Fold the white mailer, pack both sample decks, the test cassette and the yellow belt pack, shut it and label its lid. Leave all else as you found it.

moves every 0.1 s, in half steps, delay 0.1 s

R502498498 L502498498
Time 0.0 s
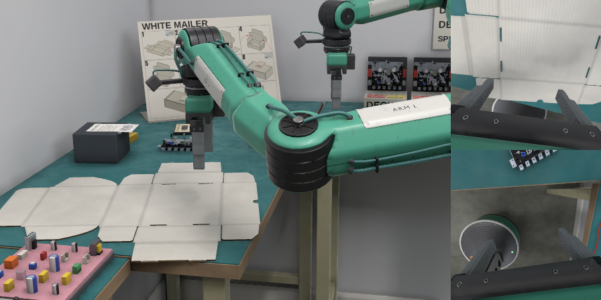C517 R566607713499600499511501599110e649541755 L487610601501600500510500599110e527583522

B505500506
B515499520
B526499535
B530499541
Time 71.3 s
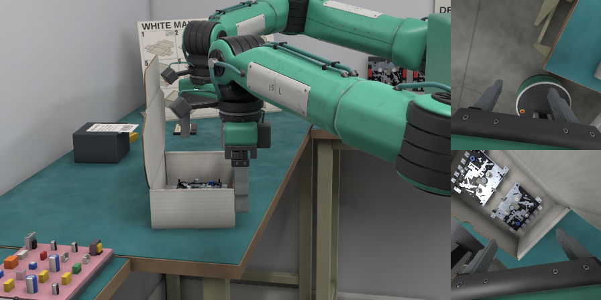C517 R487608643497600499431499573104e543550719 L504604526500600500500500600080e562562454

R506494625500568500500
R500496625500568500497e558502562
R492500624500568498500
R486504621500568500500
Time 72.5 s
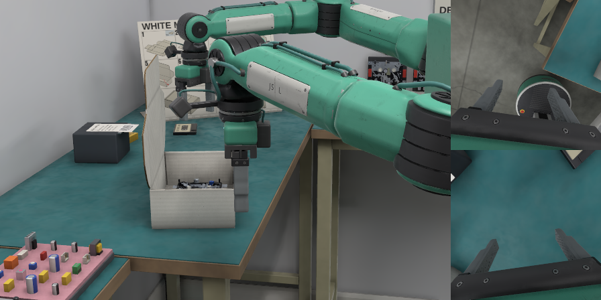C517 R478613720500600500566500575101e568556744 L504604527500600500500500600080e562562454

R476510620502568500500e492506495
R476510618502566500497
R476508618502566502497
R478508618502566502500
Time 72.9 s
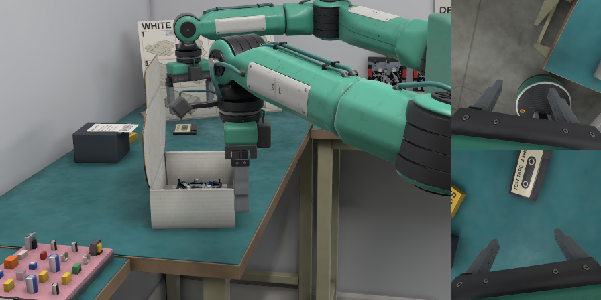C517 R473616749500600499596500529098e566558743 L504604527500600500500500600080e562562454

R479508616502566500500
R479508610502564500500
R485504567502540500500e452510461
Re476500480
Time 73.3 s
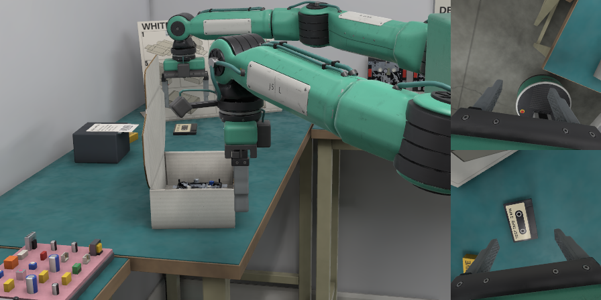C517 R469618767501600499600499494098e557561736 L504604527500600500500500600080e562562454

R500494498
R502496498
hold
R500504498502498502495
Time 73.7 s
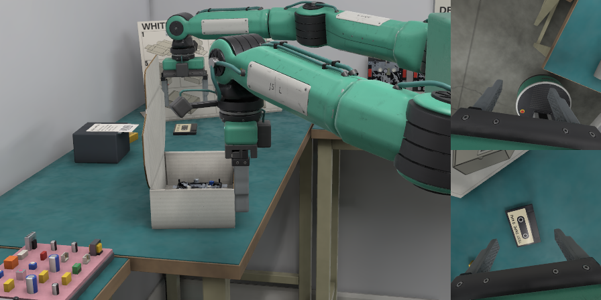C517 R469617767501600500600499493098e557560736 L504604527500600500500500600080e562562454

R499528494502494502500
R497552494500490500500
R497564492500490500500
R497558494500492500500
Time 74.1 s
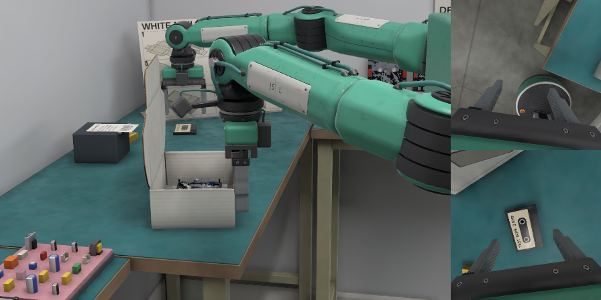C517 R468627766500600500600500499093e556565735 L504604527500600500500500600080e562562454

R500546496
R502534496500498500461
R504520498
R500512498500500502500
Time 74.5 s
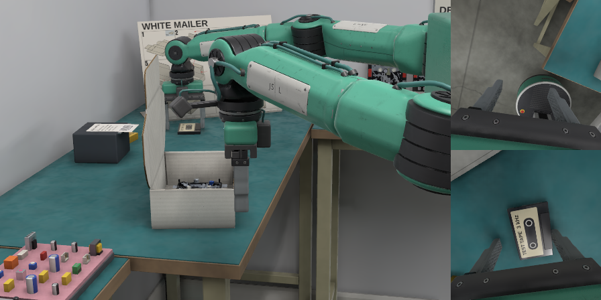C517 R468633766501600500600499501066e555568735 L505604526500600500500500600080e562561454

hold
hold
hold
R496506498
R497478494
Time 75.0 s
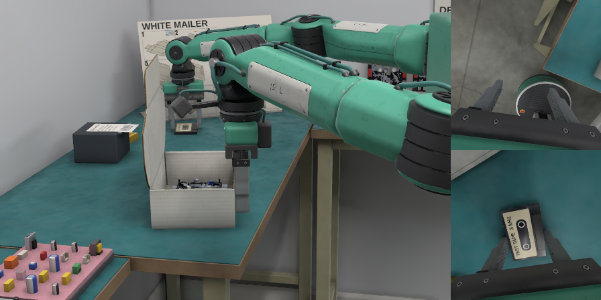C517 R468633766501600500600499501063e555569734 L505604526500600500500500600080e562562454

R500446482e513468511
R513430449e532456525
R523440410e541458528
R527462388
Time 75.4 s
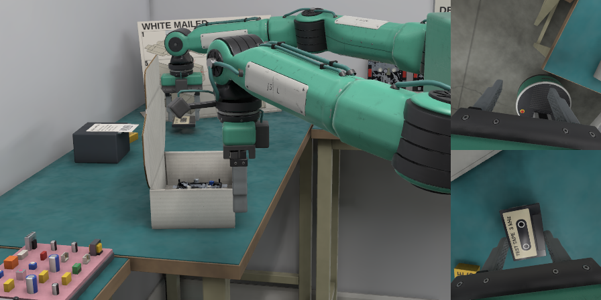C517 R469624759500600500600500501056e561561740 L504604527500600500500500600080e562562454

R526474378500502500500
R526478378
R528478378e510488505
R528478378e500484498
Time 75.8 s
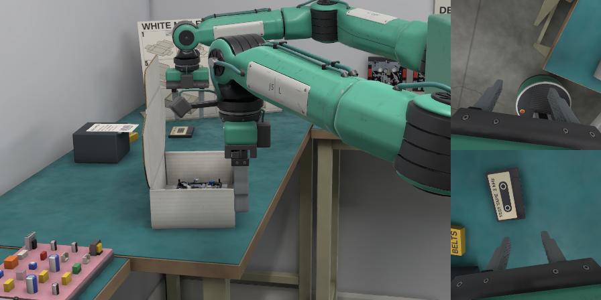C517 R474619734499600501600501500054e567558743 L504604527500600500500500600080e562562454

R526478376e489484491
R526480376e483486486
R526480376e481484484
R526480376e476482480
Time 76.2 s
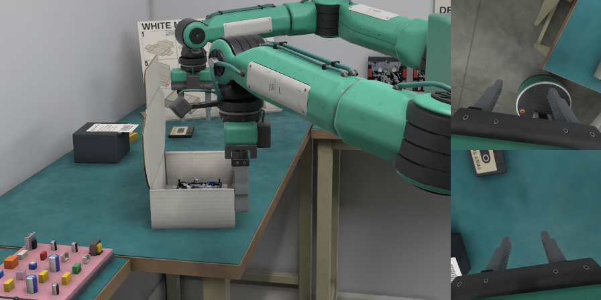C517 R479615709500600501600500500054e566554742 L504604527500600500500500600080e562562454

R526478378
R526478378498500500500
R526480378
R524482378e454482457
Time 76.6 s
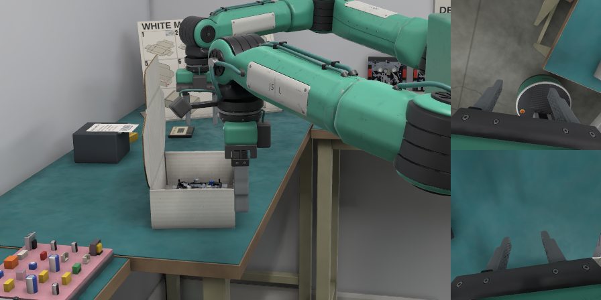C517 R484611684500600501600500500054e559551736 L504604526500600500500500600080e562562454

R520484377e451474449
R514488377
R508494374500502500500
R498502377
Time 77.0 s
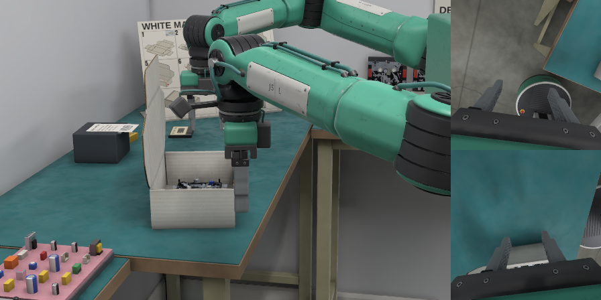C517 R488608658500600501600500500054e548547724 L504604526500600500500500600080e562562454

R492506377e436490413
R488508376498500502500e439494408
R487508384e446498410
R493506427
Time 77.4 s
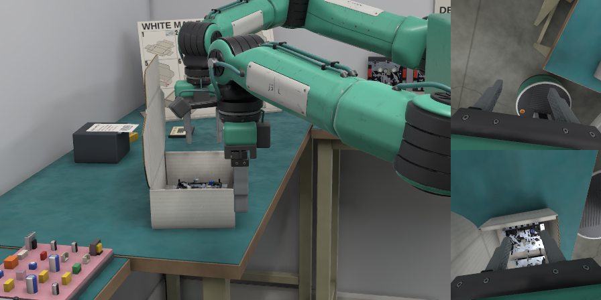C517 R485610632500600501600500499054e536545706 L504604526500600500500500600080e562562454

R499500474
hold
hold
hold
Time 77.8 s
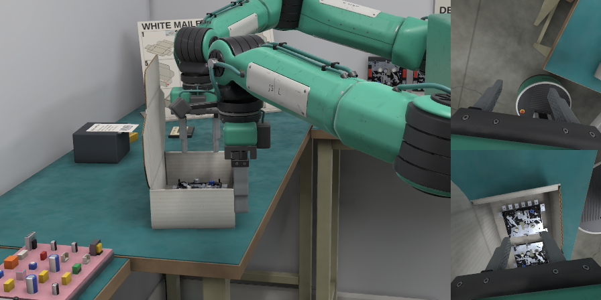C517 R485610626500600500600500499054e534545704 L504604526500600500500500600080e562562454

hold
R509494553500500500504
R516490606500502500509
R517488634e561504596
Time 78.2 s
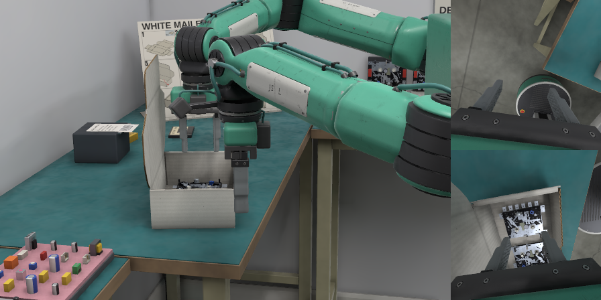C517 R485610632500600501600500499063e539546712 L504605526500600500500500600080e562562454

R517488634500502500504e562504586
R509492630500502498500e561508576
R499498629500504498505
R490502628
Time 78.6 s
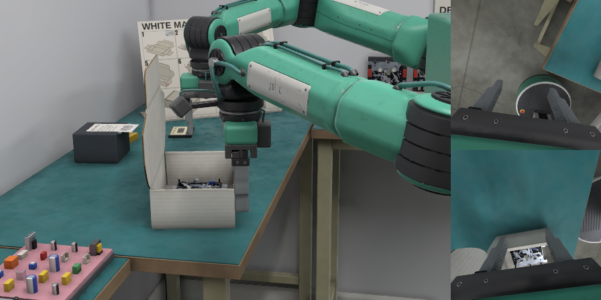C517 R488608660500600500600500497072e553548730 L505604526500600500500500600080e562562454

R482506627502502500504
R475510628502502500500e537518536
R474510624500504500505e530514527
R472510626e526514523
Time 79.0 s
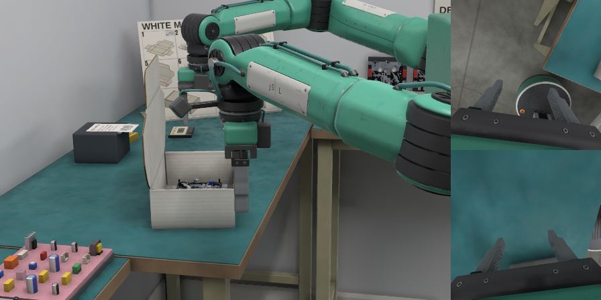C517 R483610687500600500600500495081e562552739 L504604526500600500500500600080e562562454

R472512624502502500504e517516516
R472512624502502500500e511514511
R472512626502504500505e505514507
R472510624e500514502
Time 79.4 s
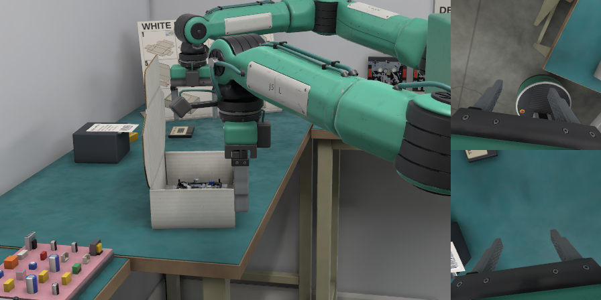C517 R477613713500600499600500493090e566555742 L504604527500600500500500600080e562562454

R472510626502502500504e488512495
R472510624500502500500e477510488
R472512624500502500505
R472510622502502500500
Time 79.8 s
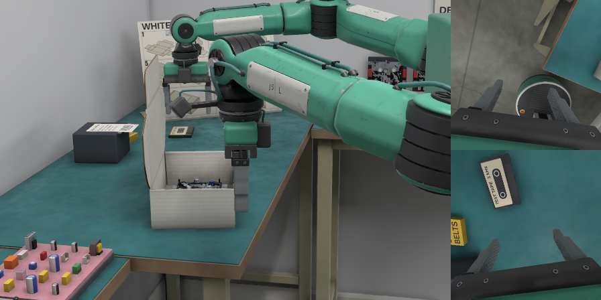C517 R471615740500600499600499491099e563557741 L504604527500600500500500600080e562562454

R473510614502502500500
R483504571
R493500525
hold
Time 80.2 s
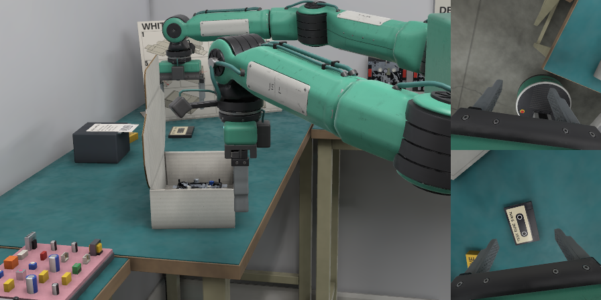C517 R467618759501600499600499490099e557560736 L504604527500600500500500600080e562562454

hold
hold
hold
R500498496
R501496494
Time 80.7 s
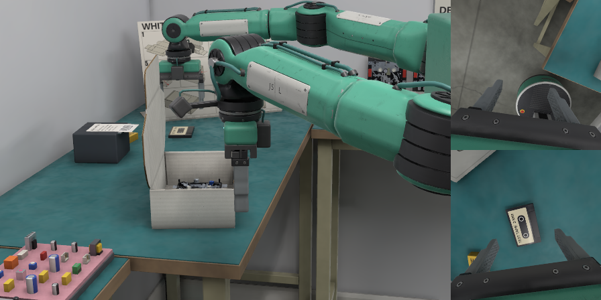C517 R467618759500600500600500490099e557560736 L504604527500600500500500600080e562562454

hold
hold
hold
R502528500500496500495
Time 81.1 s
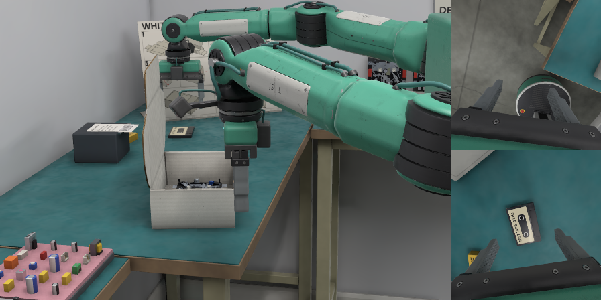C517 R466617758500600500600500490099e557560736 L504604527500600500500500600080e562562454

R500560500500494500492
R500572500500492500500e487528491
R500562500
R502550500500496502500
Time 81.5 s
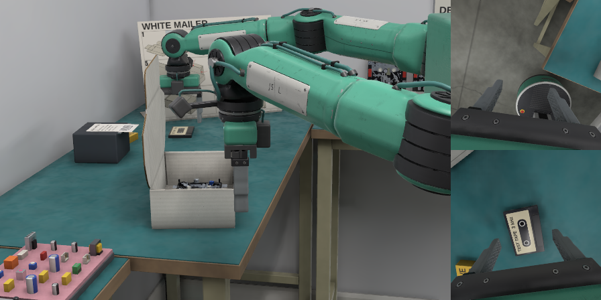C517 R466630759500600500600500495091e556565735 L504604527500600500500500600080e562562454

R502540498500498500463
R502522498
hold
hold
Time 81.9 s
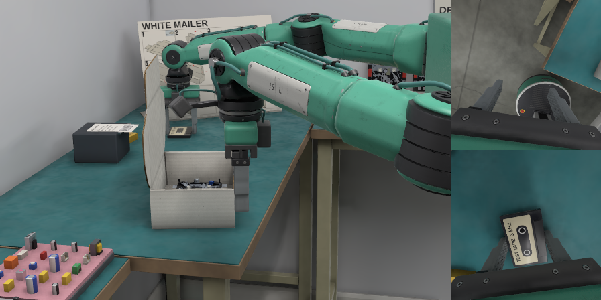C517 R465635759499600500600500495063e555568735 L504604526500600500500500600080e562562454

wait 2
R506502497
R507472493
R510438481
R518426443
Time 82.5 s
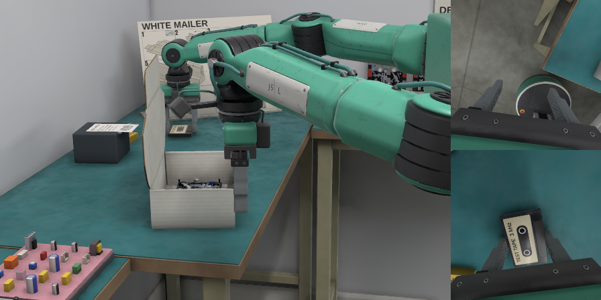C517 R466630757500600500600500496063e556565736 L504604527500600500500500600080e562562454

R527440406e540464526
R532460383500500502500e534470523
R532470375e521476514
R533476373e513484507
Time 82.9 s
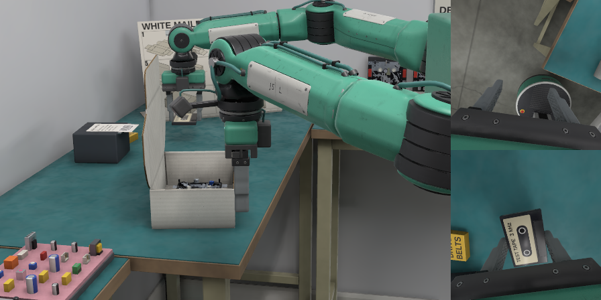C517 R472621735499600501600501496063e565558742 L505604526500600500500500600080e562562454

R533476373498498500500e504484500
R533474373e493484493
R533474373e487486489
R533474373e481484484
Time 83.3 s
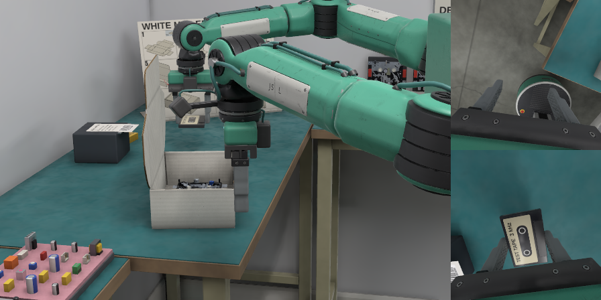C517 R478616709499600500600501497063e565555741 L504604527500600500500500600080e562562454

R535476373e472484477
R533474373e469482473
R533476373500498500500e465480468
R531476370e456480459
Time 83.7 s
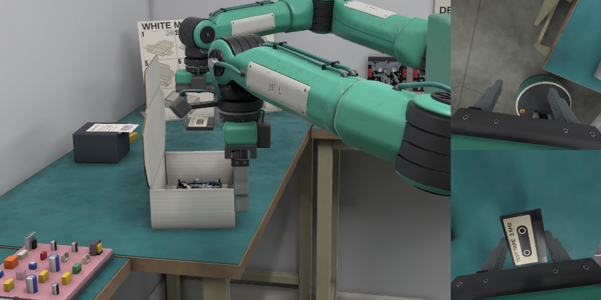C517 R484611683500600500600500497063e560551737 L504604527500600500500500600080e562562454

R527480372e452478453
R518486373e443484442
R511492370e438484432
R501498369498498500500e433488421
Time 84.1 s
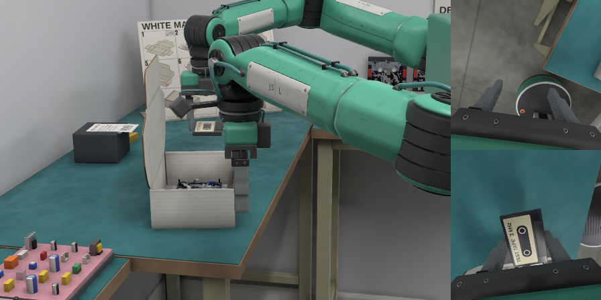C517 R488608656500600501600500498063e549547725 L504604526500600500500500600080e562562454

R495504371e434492413
R489508370e435496405
R488510380e441502406
R491504423
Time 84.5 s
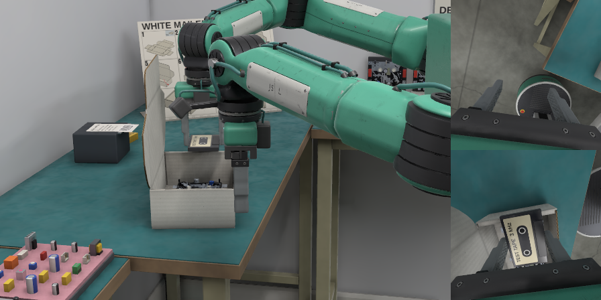C517 R486610629501600501600499498063e536545706 L504604526500600500500500600080e562562454

R499500474
hold
hold
hold
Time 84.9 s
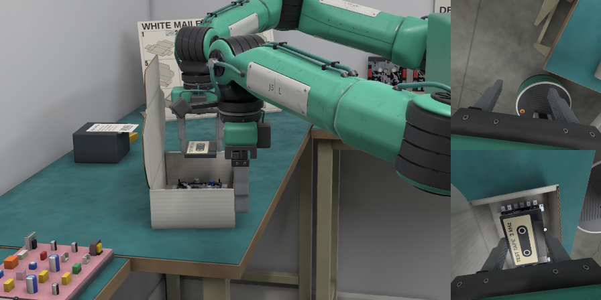C517 R485610626500600500600500498063e534545704 L505604526500600500500500600080e562562454

hold
hold
R504500504
hold
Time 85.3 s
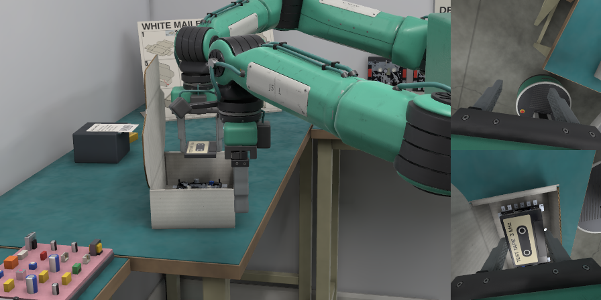C517 R485610626500600500600500498063e534545704 L504604526500600500500500600080e562562454

R502498504
hold
hold
R502528500
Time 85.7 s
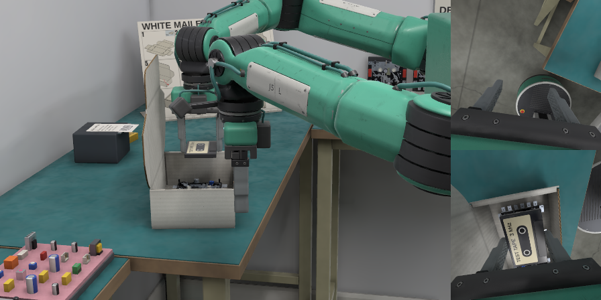C517 R485610626500600500600500498063e535545704 L504604526500600500500500600080e562562454

R502556500
R502568500
R502558500e492526495
R504544500
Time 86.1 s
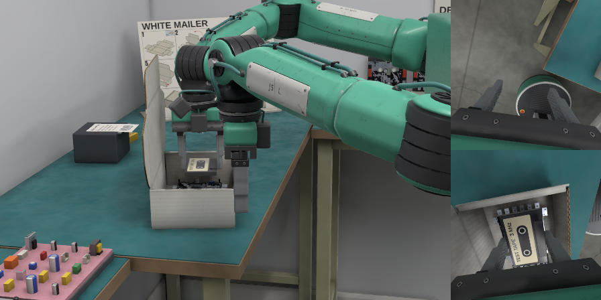C517 R485623626500600500600500498063e533551704 L504604526500600500500500600080e562562454

R504530500500498502515
R502514502
R502504502
hold
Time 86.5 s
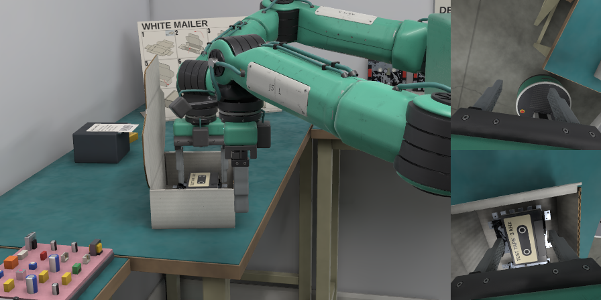C517 R485627626500600500600500499078e533553704 L504604526500600500500500600080e562562454

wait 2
R502494500
R502476500
R500452502
R500428502
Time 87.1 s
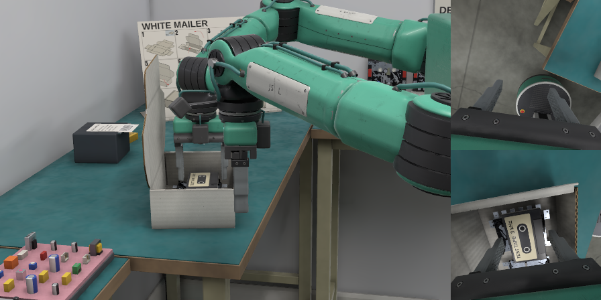C517 R485623626500600500600500499078e533551704 L504604526500600500500500600080e562562454

R501416510500500500503e510464503
R501426548502490502500e525466531
R499442592504478504503e542478562
R500452619503472506500e553490578
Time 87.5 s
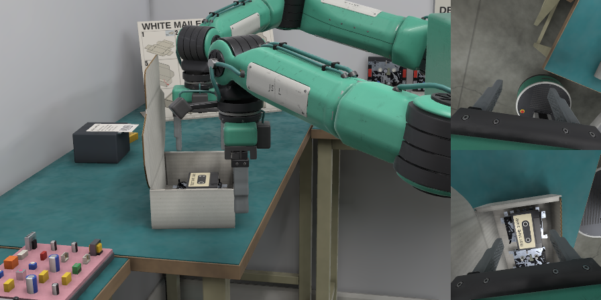C517 R485608635498600501600502506082e539545711 L504604526500600500500500600080e562562454

R500452623503472506503e559492578
R498454620505472507500
R498452618507472507500
R499452616507472507500
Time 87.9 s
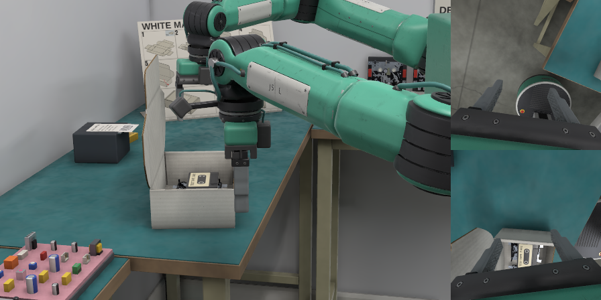C517 R485598660492600503596507527085e552544727 L504604526500600500500500600080e562562454

R498454618508472505504e559500554
R496456622508472505500e558498548
R490462620507472507503
R473478616509470507500
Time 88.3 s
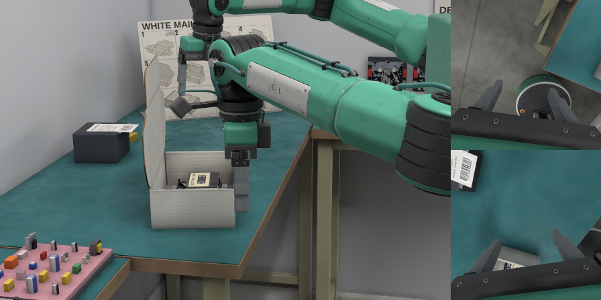C517 R483589686486599506588510547092e565544738 L504604526500600500500500600080e562562454

R455498610510468505503
R436522598510470505500
R423540587510470505500e483516492
R416550576512472505500e468514481
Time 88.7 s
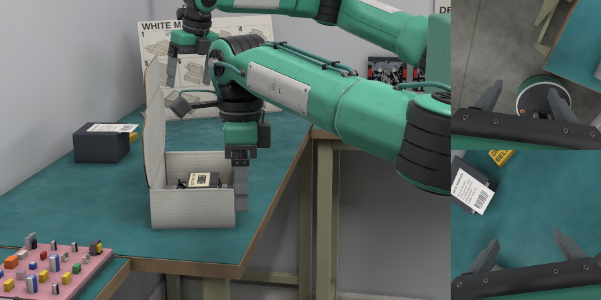C517 R471593707481598508575509565095e566548740 L504604527500600500500500600080e562562454

R413550572511472507504e460518476
R413554570511472507500e455524471
R413554572512472505500
R413554570512472505500
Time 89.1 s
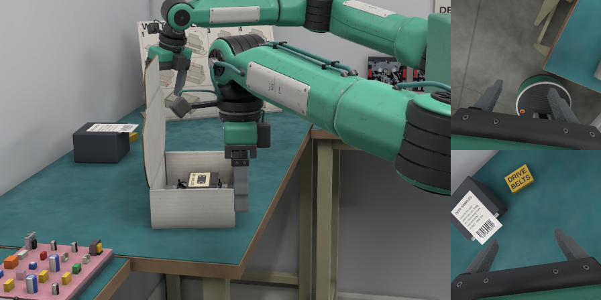C517 R453604723476596511560506580099e558553735 L504604527500600500500500600080e562562454

R413552568512474505505
R415552566512474505500
R418550562512474505500
R446532541508484505500
